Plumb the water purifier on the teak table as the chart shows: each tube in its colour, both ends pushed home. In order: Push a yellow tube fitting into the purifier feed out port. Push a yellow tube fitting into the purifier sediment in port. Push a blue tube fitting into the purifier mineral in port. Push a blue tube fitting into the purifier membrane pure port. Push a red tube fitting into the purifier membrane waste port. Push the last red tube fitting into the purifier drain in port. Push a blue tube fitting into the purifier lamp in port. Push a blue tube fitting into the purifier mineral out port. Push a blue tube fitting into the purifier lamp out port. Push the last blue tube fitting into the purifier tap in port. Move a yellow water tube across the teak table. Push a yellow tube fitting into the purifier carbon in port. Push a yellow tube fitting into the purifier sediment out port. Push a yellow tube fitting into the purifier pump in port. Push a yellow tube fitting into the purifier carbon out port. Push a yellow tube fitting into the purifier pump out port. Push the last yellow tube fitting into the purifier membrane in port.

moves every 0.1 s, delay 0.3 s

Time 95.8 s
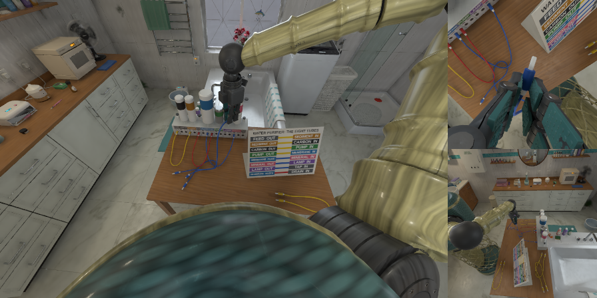C552 R510613378501600501558500419012e618513345 E482552

R522539528501485499500
R514543529500484500500
R506546529500484500500
R497547527501485500500
R487547525501485500500
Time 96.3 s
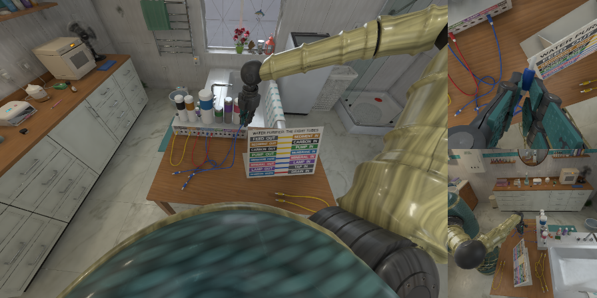C552 R526633393501600501577500437012e625527348 E482552

R479545522501486500500
R474544520501487500500
R471544519501487501500
R469543518501488501500
R468542518501488501500
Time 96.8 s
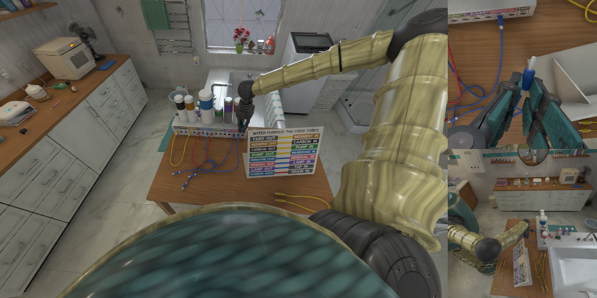C552 R521658407501600500592499460012e609538362 E482552

R467542518500488501500
R468543518500488501500
R471543518501490500500
R478541518501493500500
R486538517501495501500
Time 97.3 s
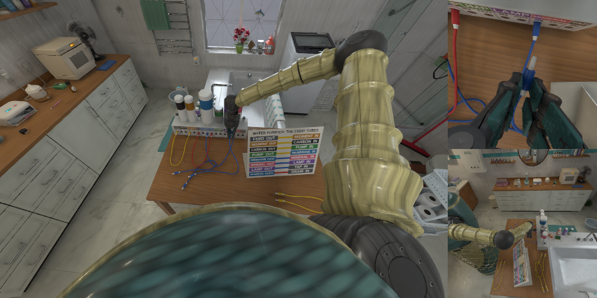C552 R505682417500600499598499482012e588553375 E482552

R494531514
R496522511
R497511506
hold
R499499500
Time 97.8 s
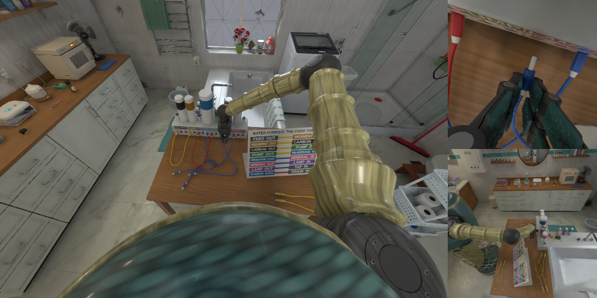C552 R498702426500600499600500492012e577568379 E482552

hold
R500499500
hold
hold
hold
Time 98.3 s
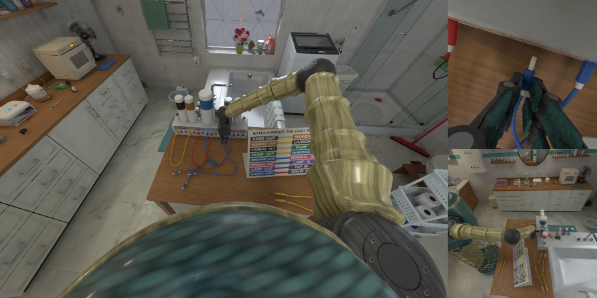C552 R498704427500600500600500492012e576569380 E482552

R498499500
R498499500
hold
hold
R500499503
R500499507501499500500
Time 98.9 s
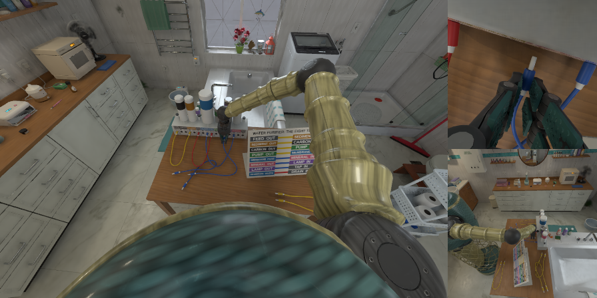C552 R497704427500600500600500492012e576569380 E482552

R501499510
R501500512
R501500515
R501500517
R500500514
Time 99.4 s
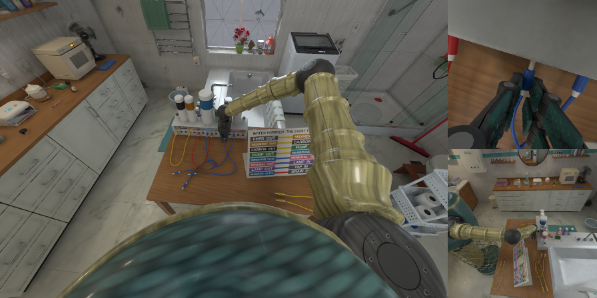C552 R498704431500600500600500493012e576570380 E482552

R500500510
hold
hold
R500499503
R499499500501500500510
R499499499
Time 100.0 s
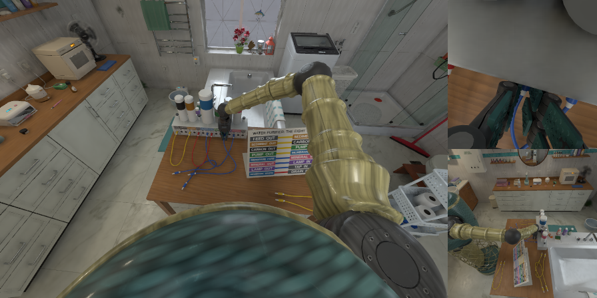C552 R498704435500600499600500493012e575572381 E482552

hold
hold
R500498499
R500490498
R499479496500499500500
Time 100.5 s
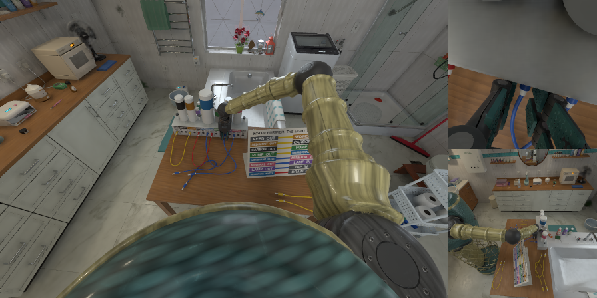C552 R498704434500600500600500493023e575571380 E482552

R495470490501495500500
R489468483501489500503
R481479472500479499500
R475493464500471499500
R475501465500471500500
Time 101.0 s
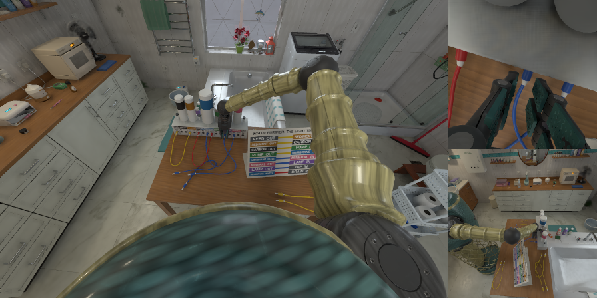C552 R497694431500600501600500498023e578563379 E482552

R479502471499476500500
R485501478499482500500
R489500484500487500500
R494500491500493500500
hold
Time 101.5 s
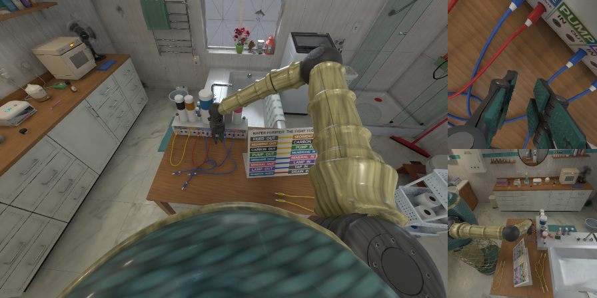C552 R486691414500600501590500544026e574560379 E482552

R499500499
R499500500
hold
R500500500
hold
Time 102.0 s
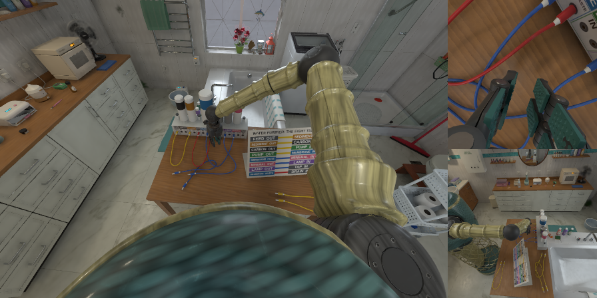C552 R483691411499600501586500552026e573560379 E482552

hold
R501500500
hold
hold
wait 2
R499500500
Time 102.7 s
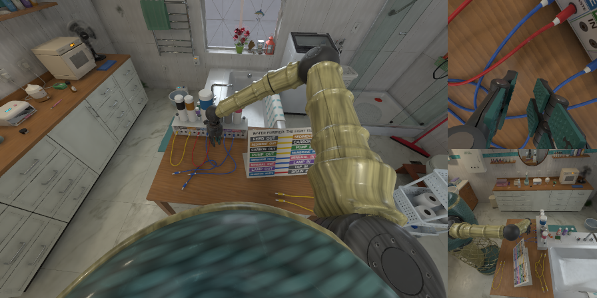C552 R484691411499600501586500552026e574560379 E482552

R497500501502500500500
R494500502503499501500
R491499502504499501500
R489499503505500501500
R486499503505500502500
R484499503506499503500
R481498503508498503500
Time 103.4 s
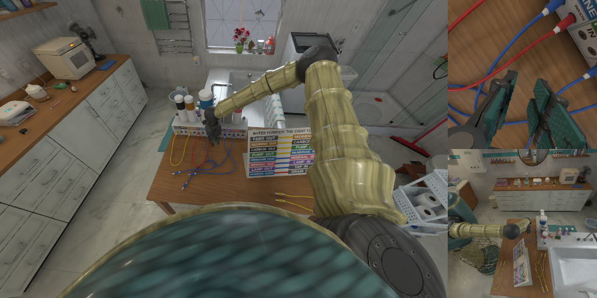C552 R480691412498600507585498552026e571559380 E482552

R478497503508498504500
R475496502508498505500
R472495500508497506500
R469495498508496507500e484495501
R466494496508496508500e481495501
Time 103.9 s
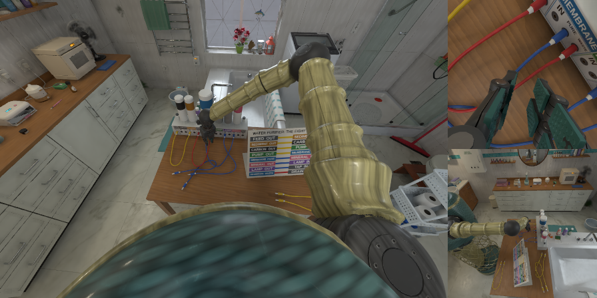C552 R469690414491598520584497554026e565558381 E482552

R464493494508496509500e483494500
R461493489507494510500e481494500
R459492484506493510500e480495500
R457491480505492511500e479496500
R457492475503491511500e478495499
